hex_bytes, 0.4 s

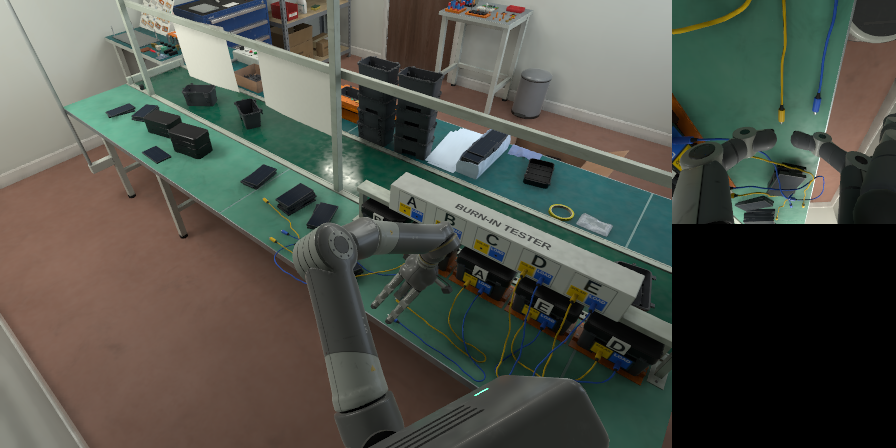R 197 1034 810, -19 97 15, -73 -3 -69, 16, tips 0 -21 158, 30 125 157, 0 19 160, -30 124 157. Base. Camera 1868, -2 68 74, 100 3 0

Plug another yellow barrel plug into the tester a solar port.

82E7F98C27FC8017F0E42800800800800800800800800800800800800800800800
